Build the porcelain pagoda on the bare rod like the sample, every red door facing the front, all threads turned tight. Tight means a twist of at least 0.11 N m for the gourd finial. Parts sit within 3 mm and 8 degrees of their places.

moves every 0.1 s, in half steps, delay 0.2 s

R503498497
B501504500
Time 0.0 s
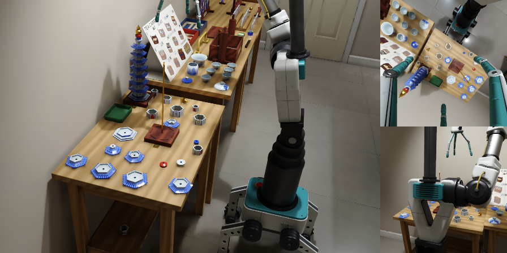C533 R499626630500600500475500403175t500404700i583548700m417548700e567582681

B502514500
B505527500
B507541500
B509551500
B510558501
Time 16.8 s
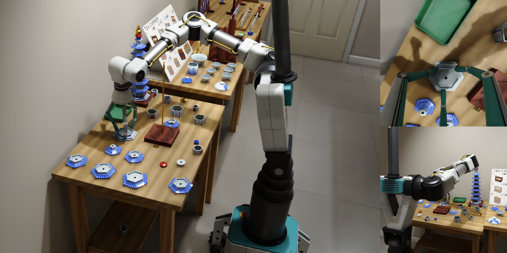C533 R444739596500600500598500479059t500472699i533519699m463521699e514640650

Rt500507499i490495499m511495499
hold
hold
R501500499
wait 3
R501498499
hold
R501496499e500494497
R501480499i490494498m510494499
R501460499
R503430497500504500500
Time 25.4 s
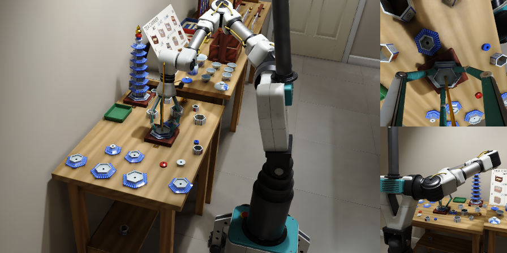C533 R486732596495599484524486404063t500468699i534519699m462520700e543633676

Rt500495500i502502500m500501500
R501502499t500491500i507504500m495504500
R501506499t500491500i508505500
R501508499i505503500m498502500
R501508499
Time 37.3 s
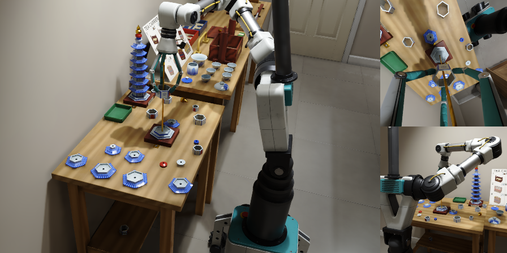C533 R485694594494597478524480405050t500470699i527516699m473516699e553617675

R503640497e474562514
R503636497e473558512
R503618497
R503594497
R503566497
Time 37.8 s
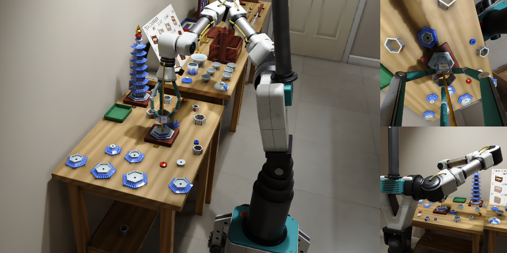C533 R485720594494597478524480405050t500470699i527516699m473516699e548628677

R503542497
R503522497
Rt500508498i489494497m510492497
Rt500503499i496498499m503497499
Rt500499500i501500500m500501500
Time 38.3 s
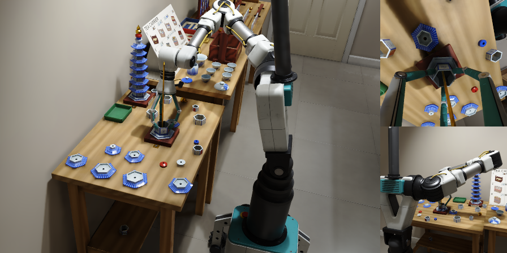C533 R485729594494597478524480405050t500469699i527516699m472516699e546633678

Rt500499500i502500500m500501500
Rt500498500i502501500m499501500
Rt500498500i502501500m498501500
R500498497t500498500
Rm499500500
Rt500499500
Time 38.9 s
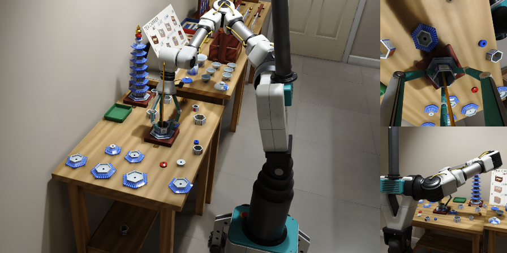C533 R485730593494597478524480405058t500465699i531518699m470518699e546633678

hold
Rt500499500
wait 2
R503474503
R507448516t500496500i503502500m497501500
R515430547t500491500i508504500m492504500e559480527
R517428578t500489500i509505500m490505500e581486536
R489436596501504499500m493504500
R453450598503508497500
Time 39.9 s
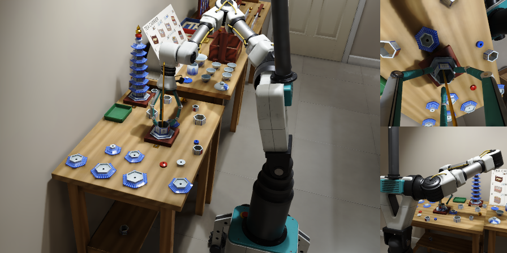C533 R487721600493597478524480405075t500456699i538522699m462522699e553630681

R412466587506512494500
R387478573506516494500e450490473
R372484554507518496500
R366486534507520496500
R371490493509520495500
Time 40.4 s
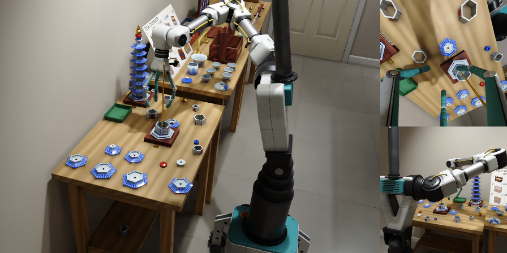C533 R470714618495598480515481403081t500453699i540523699m459523699e551629679

R384492448509522495500e386488413
R404494403509522497500e392482404
R429494377509522497500e405478400
R451496362507520499500e413480398
R466498355506518497500e424484401
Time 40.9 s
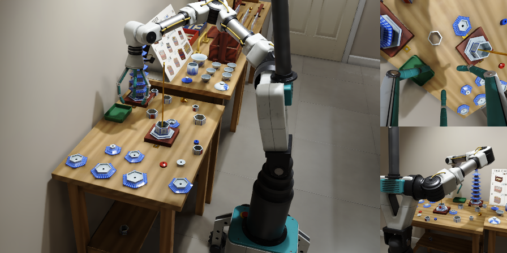C533 R449713611497599486502486401081t500453699i540523699m459523699e530625663

R485502351506518497500e431490402
R499506351506518497500e443488405
R517506353507518499500e451484406
R531508354506518500500e458484407
R544512355504518499500e466482413
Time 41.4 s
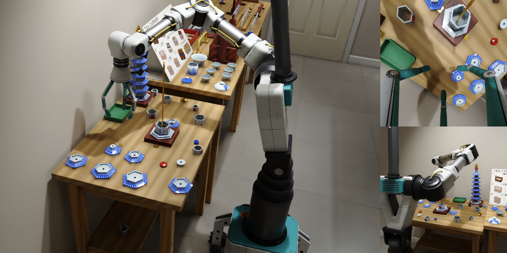C533 R443713582498600491488491401081t500453699i540523699m459523699e516621642

R551514360504518499500e471484412
R560514363506516497500e472486407
R562516363506516497500e474490403
R564516364506516497500e478492399
R565518366504518499500e482492398
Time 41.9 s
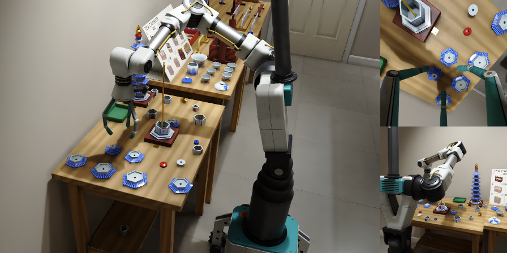C533 R452716554498600496476495403081t500453699i540523699m459523699e509617623

R565526371504516499500e482500395
R558534384504514499500e484510402
R544546413503510497500e483520422
R527552447501508499500
R512540475500504500500
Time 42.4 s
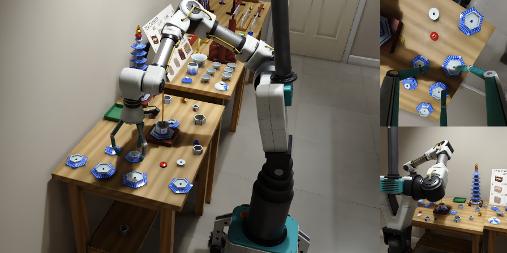C533 R465723526499600500465500406081t500453699i540523699m459523699e506616602

hold
R504506496
hold
hold
hold
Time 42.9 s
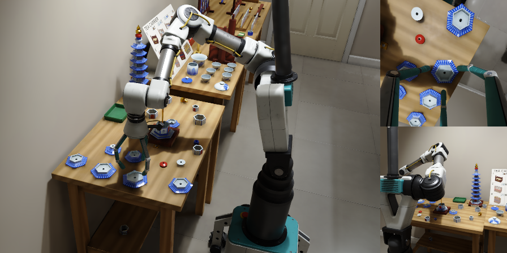C533 R466728523500600500463500407081t500453699i540523699m459523699e505618599

R503524500500498500500
R504550502499496501500
R504562502
R503554503
R503534500500498500500
Re496510493
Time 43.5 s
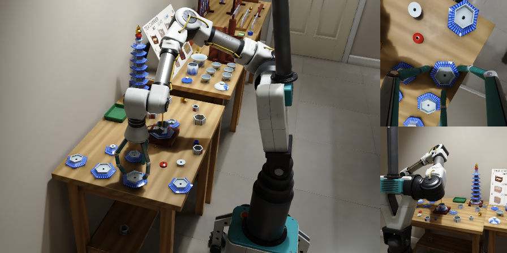C533 R467735524499600499464499407081t500453699i540523699m459523699e503623599

hold
Rt500503500i498499500m502499500
Rt500508500i493496500m507496500
Rt500512500i490494500m510494500
Rt500511500i490494500m510494500
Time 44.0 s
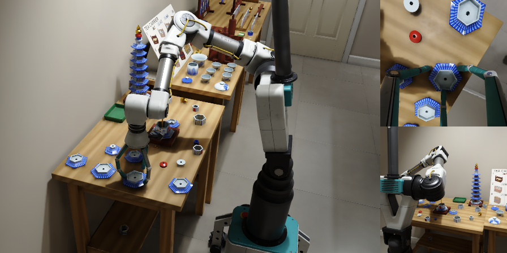C533 R467739524499600499465499406074t500457699i537522699m462522699e503624598

Rt500511501i490494501m498501500
Rt500511501i501501500
Rt500511501
Rt500501499i495497499m504498500
Rt500502498i488493498m511494499
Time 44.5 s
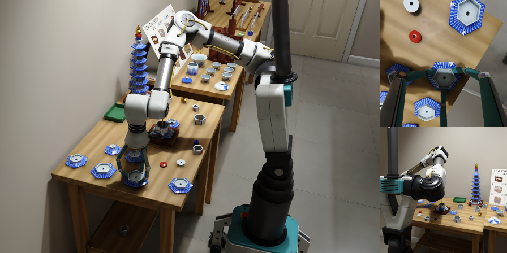C533 R467739524499600500465499406056t500473700i530517700m463521700e503623598

Rt500504497i486492497m514492498
Rm513494498
hold
hold
hold
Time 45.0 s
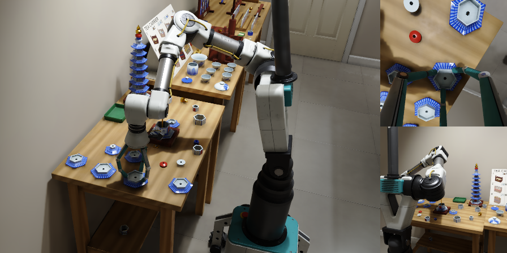C533 R467739524499600499465499406053t500474698i529515699m465519700e503623598

R501480499
R501460499
R503428503500498500500
R505404511500496500500e519458526
R508388526500490500500e527446543
R513380540500486500500e531444556
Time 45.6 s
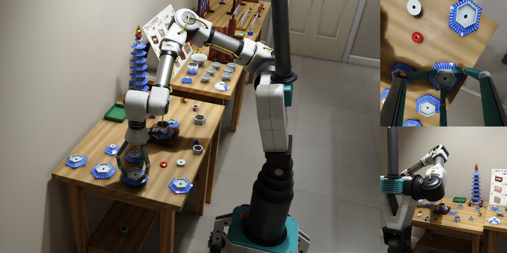C533 R467730525499600499466499406053t500474698i529515699m465519700e505619601

R516376554500480500500e535446569
R518376563500478500500e538450574
R518376568501476499500e539458579
R520374570501476499500e542460576
R520374570501474499500e545464576
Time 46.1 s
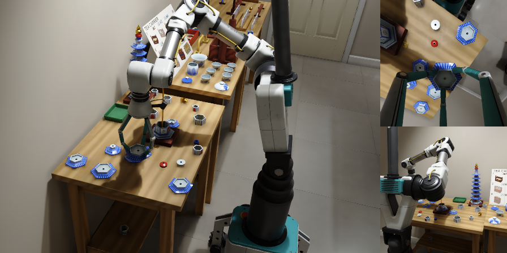C533 R469708534499600499477499403053t500474698i529515699m465519700e513607614

R521376568501474499500e544468569
R521376568500474500500e545470565
R520376570500476500500e547472560
R520376570501476499500e547476558
R520376570501476499500e546478553
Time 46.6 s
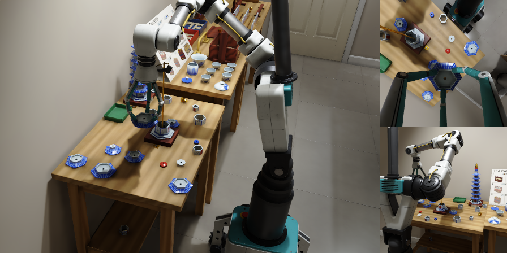C533 R473683549499600499494499400053t500474698i529515699m465519700e523600629

R521376568501474499500e541482546
R521376568503474500500e543482542
R521380571500476500500e542484540
R521388577500476500500t500505499i487496497e542488543
R526416591500482500500e543498556
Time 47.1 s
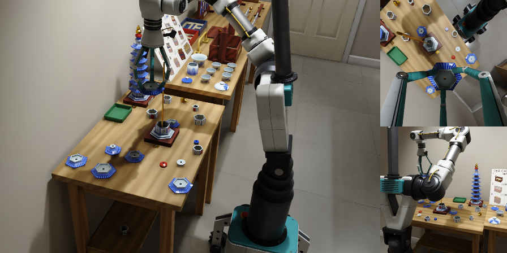C533 R478656565500600499514499401053t500474698i529515699m465519700e532595638

R530448604501486499500e545512570
R532480611e546524580
R530500610e548530582
R526510594e544532574
R521512574e533528557
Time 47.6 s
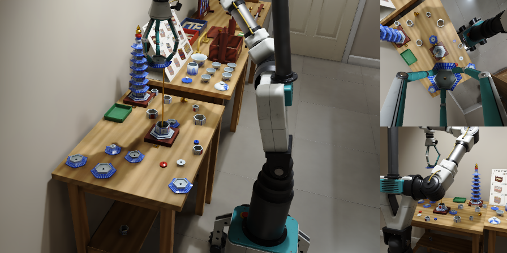C533 R483645586500600498523498403053t500475698i529515699m464519700e542597652

R515508544
hold
hold
hold
R500496497501500501500
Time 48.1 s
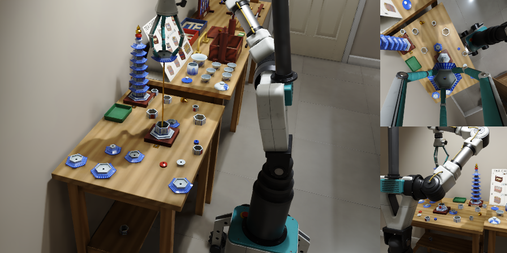C533 R486647596500600499523499403053t500475698i529515699m464519700e547600659

hold
hold
R502508496499496501500i487494497m513494497
R502518496497492500500
R502530496494492500500
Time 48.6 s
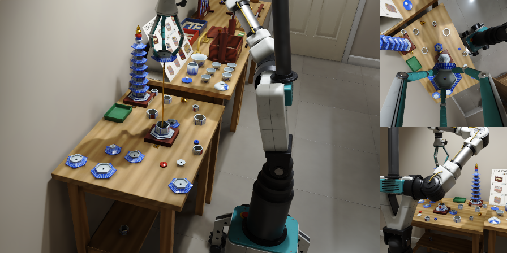C533 R486647596500600499524499403053t500474698i529515699m464519700e547600659

R502540496
R501562499493498501500e505536534
R503584500489500503500e509548544
R504604504484500504500e513562554
R504614504484500504500e516568557
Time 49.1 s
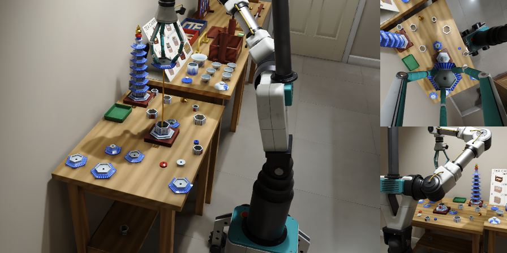C533 R486660595499600493527494404053t500474698i529515699m465519699e547606664

R504620504484500504500e514570553
R504622502487500504500t500504500
R504632502
R503638500t500505499i487495497e498568532
R503644500e490564524
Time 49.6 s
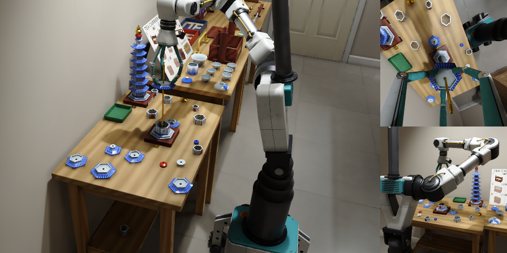C533 R486683596497599485527486405053t500474699i529515699m465519699e549619674

R501644499e488564520
R504642499e485568517
R503632500e486566514
R503606500e490550510
R503574500e493540507
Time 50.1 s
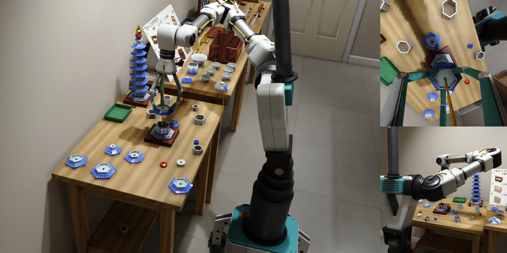C533 R486715596497599484527486405053t500475699i529515699m464519699e546632678

R501540499e498524507
R501518499t500503499i490495498m510495498e500512503
R501504499t500501500i497498500m504499500
Rt500499500i501500500m500501500
Rt500499500i501501500m499501500
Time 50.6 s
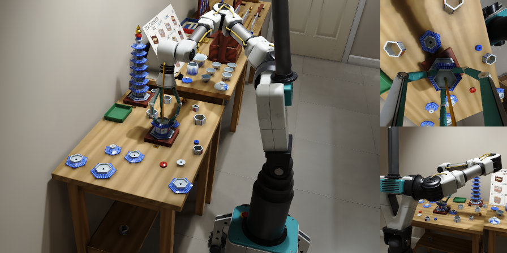C533 R486722596496599484527486405054t500474699i529516700m463520700e545637678

Rt500498500i502501500m499501500
Rt500497500i502501500m498500500
Rt500488501i505503500m495503500
Rt500484501i508505500m492505500
Rm495504500
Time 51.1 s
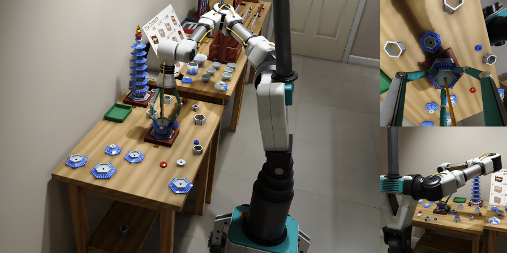C533 R486722596496599484527486405068t500464699i534518700m459522700e545637678

Ri503503500m499502500
Rm502499500
Rt500499500m503498500
Rm504498500
Rm504498500
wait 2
R504478510
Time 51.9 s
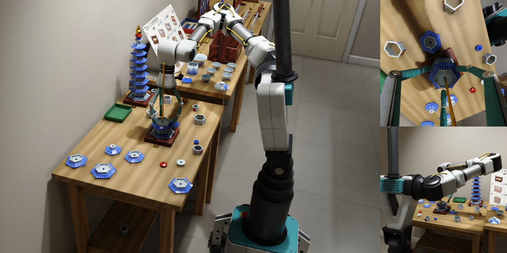C533 R486722596496599484527486405076t500456700i538522700m461522700e545637678

R506458527
R513442554
R520440575
R520448575
R516460563
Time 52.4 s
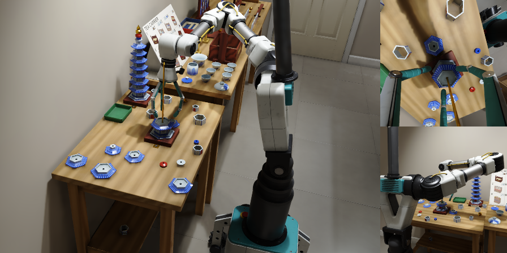C533 R488715603496599484527486405076t500456700i538522700m461522700e553635682

R509474538
R505486517
hold
hold
hold
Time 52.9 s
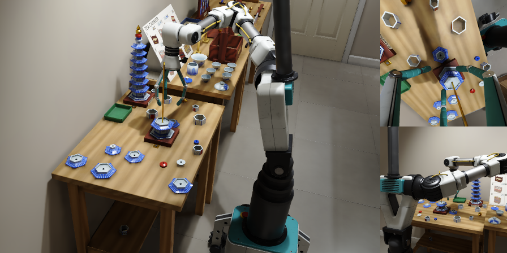C533 R490710612496599484527486405076t500456700i538522700m461522700e560636685

hold
R500500497e503494500
Re504490499
R500500497
Re506482497
Re507476496
Re509468495
